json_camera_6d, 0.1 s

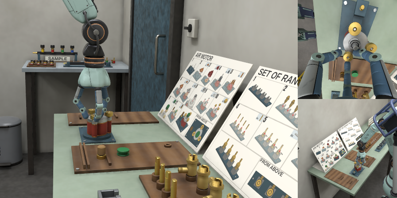R -168 49 1078, -4 97 22, 100 6 -7, 33, tips 0 -24 146, 21 13 147, -22 13 147. Base. Camera 364, 4 -98 -22
{"arm": {"position": [-0.168, 0.049, 1.078], "rotation": [0.086, -0.216, 0.973, 0.995, 0.059, -0.075], "gripper": 0.033, "thumb": [0.000, -0.024, 0.146], "index": [0.021, 0.013, 0.147], "middle": [-0.022, 0.013, 0.147]}, "base": [0.000, 0.000, 0.000]}

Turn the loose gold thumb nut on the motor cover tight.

{"arm": {"position": [-0.168, 0.049, 1.078], "rotation": [0.087, -0.216, 0.973, 0.995, 0.059, -0.076], "gripper": 0.025, "thumb": [0.000, -0.020, 0.146], "index": [0.017, 0.010, 0.147], "middle": [-0.013, 0.008, 0.147]}, "base": [0.000, 0.000, 0.000]}
